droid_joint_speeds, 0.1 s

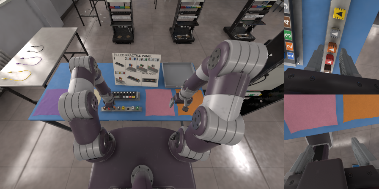R joints 12 11 27 126 -1 17 -12, 317 -246 201, -1 0 -100, 0 -100 0, 94. L joints 9 39 36 101 -4 4 84, 378 240 56, 1 1 -100, -100 1 -1, 40. Torso joints 771. Base. Camera 10 0 852, 52 0 -85, 0 -100 0

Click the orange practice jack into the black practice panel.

[0.01, -0.08, 0.13, -0.07, 0.00, 0.02, -0.01, 0.00, 0.00, 0.29, -0.14, 0.00, -0.28, -0.14, 0.28, 0.58, 0.001, 0.000, 0.000, 0.00]
